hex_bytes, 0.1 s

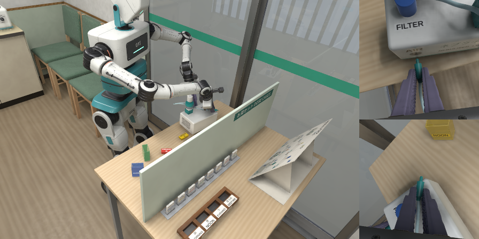R 244 859 1210, 35 83 43, -4 47 -88, 12. L 144 916 1324, 26 91 -33, -80 0 -61, 12. Base. Camera 972, 3 62 79, 100 -5 0

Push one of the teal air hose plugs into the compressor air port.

7F181982D800800800FFF800800800800800800FFF800800800
